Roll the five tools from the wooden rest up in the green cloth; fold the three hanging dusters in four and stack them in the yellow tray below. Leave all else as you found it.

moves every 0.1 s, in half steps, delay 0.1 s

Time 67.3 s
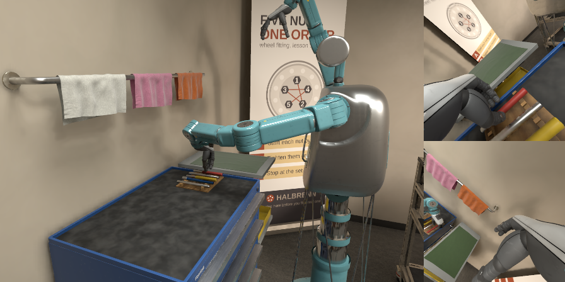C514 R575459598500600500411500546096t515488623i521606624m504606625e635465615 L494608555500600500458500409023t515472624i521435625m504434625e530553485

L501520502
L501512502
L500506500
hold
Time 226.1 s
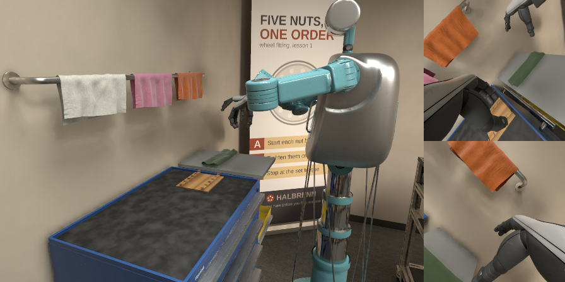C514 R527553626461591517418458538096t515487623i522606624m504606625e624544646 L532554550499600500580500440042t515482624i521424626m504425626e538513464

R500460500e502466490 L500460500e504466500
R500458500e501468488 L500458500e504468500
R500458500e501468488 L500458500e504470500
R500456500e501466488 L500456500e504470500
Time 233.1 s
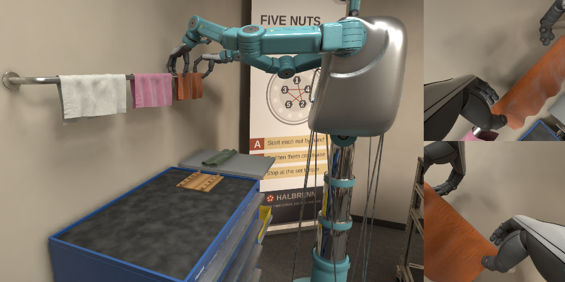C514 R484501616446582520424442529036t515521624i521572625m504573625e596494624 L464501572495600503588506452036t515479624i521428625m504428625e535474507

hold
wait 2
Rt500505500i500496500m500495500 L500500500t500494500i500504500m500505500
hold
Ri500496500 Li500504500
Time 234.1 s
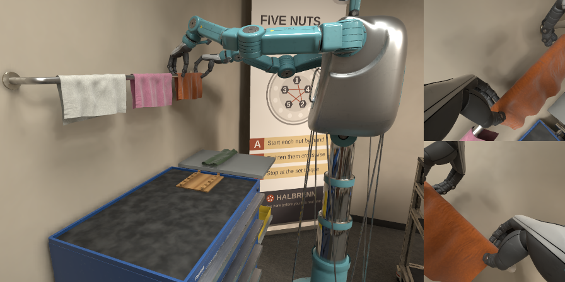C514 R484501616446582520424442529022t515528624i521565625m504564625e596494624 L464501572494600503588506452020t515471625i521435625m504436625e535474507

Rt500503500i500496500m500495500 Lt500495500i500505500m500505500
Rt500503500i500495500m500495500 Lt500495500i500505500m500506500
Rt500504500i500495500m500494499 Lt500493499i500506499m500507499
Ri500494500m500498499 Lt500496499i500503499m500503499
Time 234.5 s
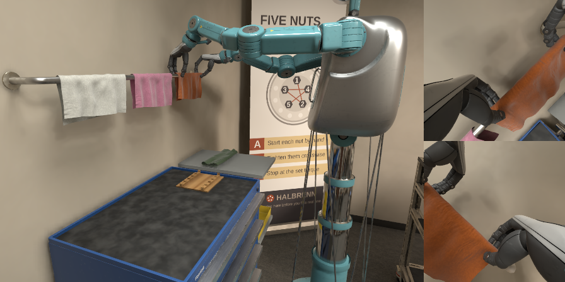C514 R484501616446582520424442529018t516530624i521563626m504562626e596494624 L463501572494600503587507452018t515470625i521436626m504437627e535474507

Rt500505500i500493499 Lt500491497i500507498m500505497
Rt500502500i500496499m500497499 Lt501487496i500509497m501507497
Rt500506499i499493498m500495499 Lt501485496i499511497
Rt500511497i499490497m500494498
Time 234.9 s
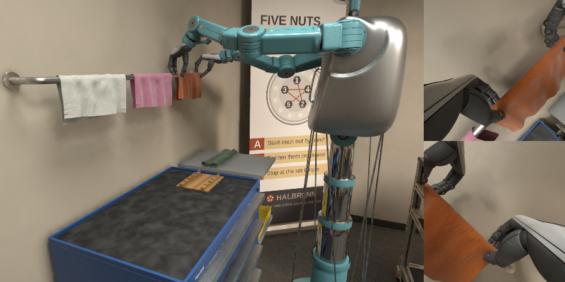C514 R484501616446582520424442529018t515530625i522562627m504562626e596494624 L463501572494600503588507452017t515469625i522436626m504437627e535474507

Rt501513496i499489496m500493498
Rt501513496
hold
hold
hold
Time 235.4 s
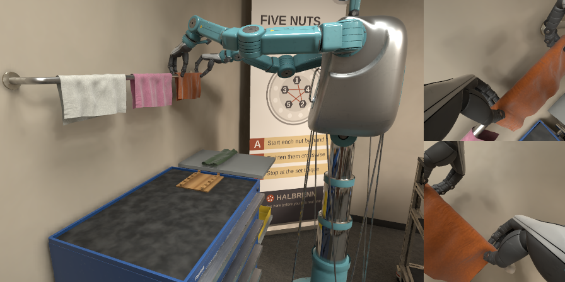C514 R484501616446582520424442529017t515530625i521562626m503561626e596494624 L463501572494600503588507452017t516469625i521436626m504437627e535474507

hold
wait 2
R503502501 L502500499
L502498499
R503502501
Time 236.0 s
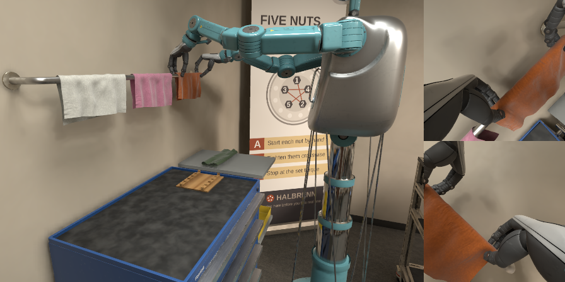C514 R485500616446582520424442529015t515531625i521561626m503561626e596494625 L463500572494600503588506452017t516468625i521436626m504437627e535474507

R504502500 L502496499
R502502499t501511498i500491498
R502502499t500506499i500494499m501496498 L502494499
hold
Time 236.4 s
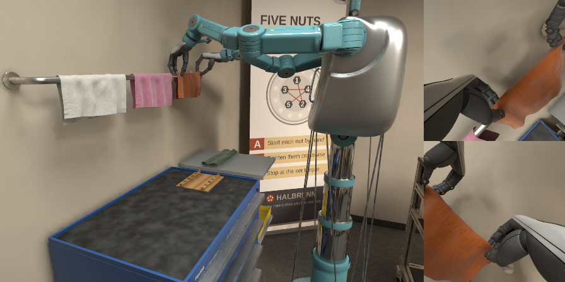C514 R485499616446581520424442529006t516536624i521557625m504558625e596494625 L464499572494600504588507452011t516465624i521439626m504439626e535473507

R501506502i500496499m501497499 L500502500t500492498i500507498
Lt500499499i500503499m500503498
R500504500 L497504499t500499499i500503499m500503499
R500502500t500502499i499496499 Lt500497499i500504499
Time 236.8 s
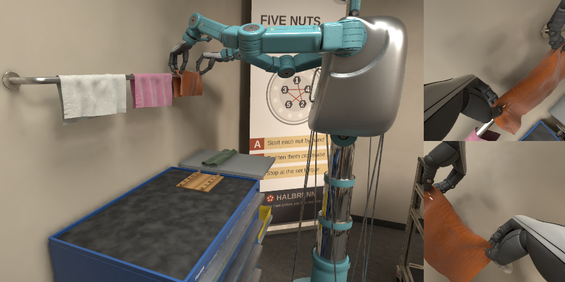C514 R486499616446582520424442529004t516538623i521556625m505557625e596494625 L464498572494600503587507452003t516460623i521442625m505442625e535473507

R500502500t500503499m500497499 L500502500t500496499m500503499
R502502499t500504499i499496499 L500500500t500495499i500504499m500503499
R502500499t500505499i500495498m500497499 L500500500
R502500499t500506498m500497499 L500498500i500505498
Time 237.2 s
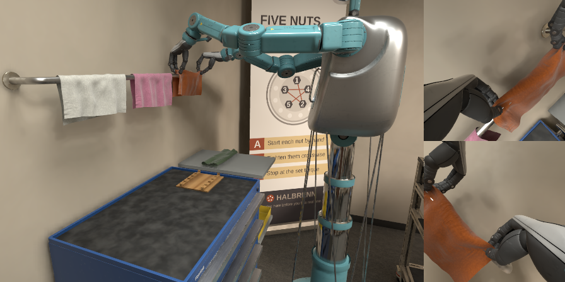C514 R486499616446582520424442529002t516539623i521554625m505556625e596494625 L464498572494600503588506452001t516459623i521443625m504443625e535472508

R502500499i500494498m500496499 Lm500503499
R502498499 L500496500t500495498
R502498499 L500496500
R502496499t500506498 L500496500
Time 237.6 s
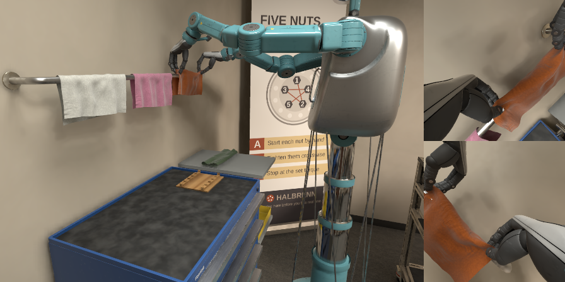C514 R486498615446582520424442529000t516539623i521553625m505554624e596494626 L464497572495600503588506452000t515459623i521444624m504444624e535472508

L500496500
R502496499 L500496500
L502496499
R503496501 L502496499
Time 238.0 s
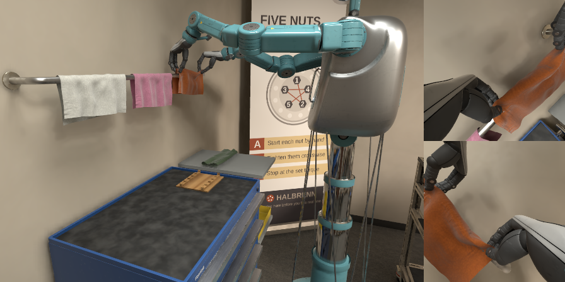C514 R487498615446582520424442529000t516539623i521553625m505554624e597494626 L464497572494600503587506452000t516458622i521444624m504445624e535472508

R503496501 L500496500
R502496499 L500496500
R502498499 L500496500
R502498499 L500496500
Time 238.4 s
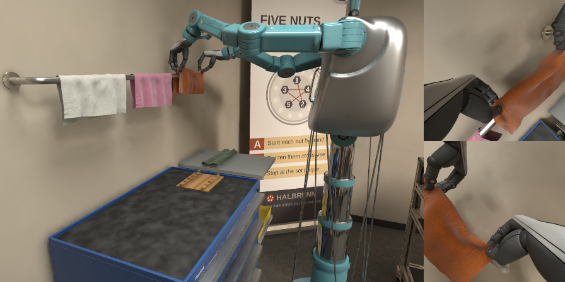C514 R487497615446582520424442529000t516539623i521553625m505554624e597494626 L464496572494600503588506452000t516458622i521444624m504445624e535471508

R502498499 L500496500
R502496499
L500498500
hold
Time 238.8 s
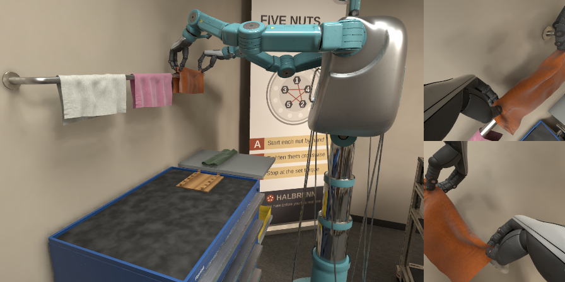C514 R488496615446582520424442529000t516539623i521553625m505554624e597493626 L464495572494600503588506452000t516458622i521444624m504445624e535471508

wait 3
Rt501509497i499493497m500497499 Lt501493497i499505498m500502499
Rt502517493i499488494m500495497 Lt502485494i499511496m500505498
Rt502522491i499485493m500493497 Lt502480491i499514494m500506497
Ri499484493
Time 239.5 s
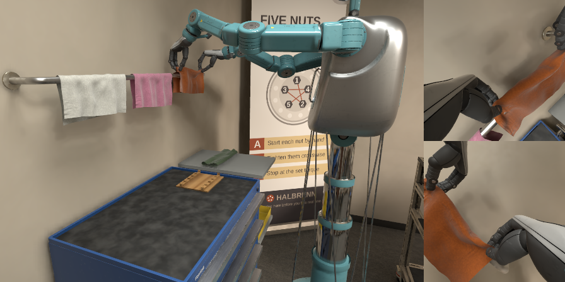C514 R488496615446582520424442529000t516540623i521554625m504553624e597493626 L464495572494600503588506452000t516457622i521444624m504446624e535471508

Lt502481491m500505498
Rt503522490m500493496 Li499515494
Rt503523490i498483492m500492496 Lt502481491
Lm501505498
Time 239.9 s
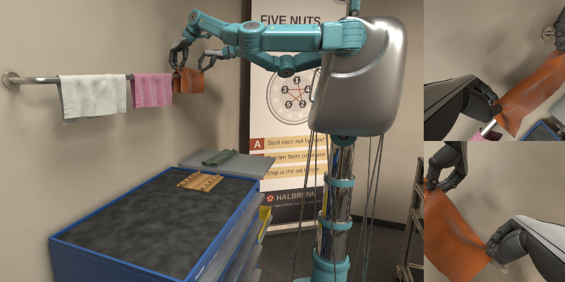C514 R488496615446582520424442529000t515540623i520554625m504552624e597493626 L464495572494600503588506452000t516457622i520444624m504447623e535471508

R500498500m501493497 L500498500t503480491
R500496500499500498500 L502496499501500502500i500516494
R500492500 L502494499
R500490500499500498500i503482492 L501492497502500504500m500506497
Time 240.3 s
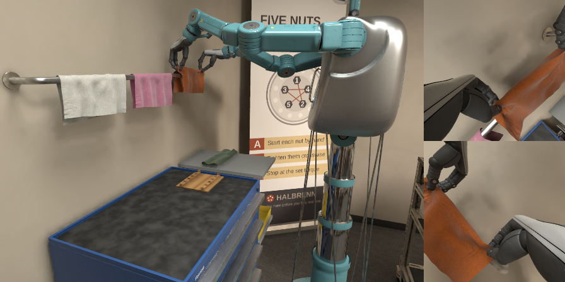C514 R488496615447582520423443529000t513540623i517554625m504552624e596493626 L464494572494600503587507452000t516457622i521444625m505447624e535471507

R498490501498500496500 L502490499t502479490i499516493
R498490501 L502490499502500504500
R499488498498500496500m501492496 L502488499m500506497
R500488500 L502490499503500503500
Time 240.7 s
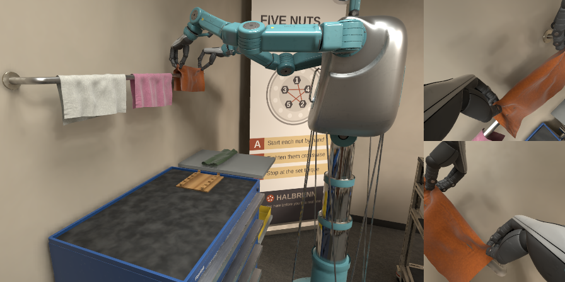C514 R487493615449584519422445530000t515540623i522553625m504552624e596491626 L464492571491600504587510452000t515457622i519444625m504447624e534471506

R498488501500500496500 L503488501
R498490501 L502490499502498504500
R500488500499498498500 L502488499
R500488500498500496500 L501492497501500502500
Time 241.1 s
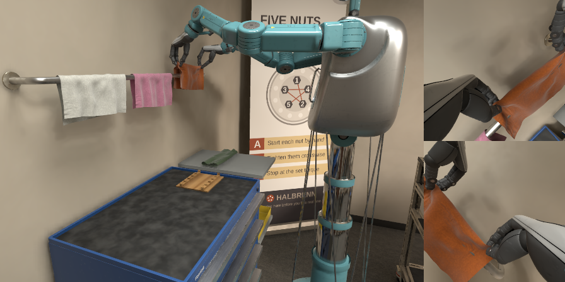C514 R487491615450585518421447530000t515540623i522553625m505552625e595488625 L465490571489599506587513453000t515457622i519444625m504447624e534471504

R498488501498500496500 L502490499502500504500
R498488501498500496500 L502490499502500504500
R498490501e497482503 L502490499502500504500
R500490500498500496500e497478503 L502488499
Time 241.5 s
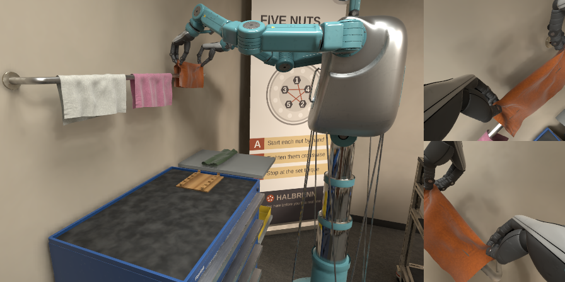C514 R487489615452586517419449530000t515540623i522553625m505552625e594485625 L465488571487599507587515453000t515457622i519444625m504447624e534471503

R501488502e498478505 L502488499502500504500
R500488500498500496500e498480501 L502488499
R498488501 L501492497501500502500
R497488499498500496500 L502490499503500503500
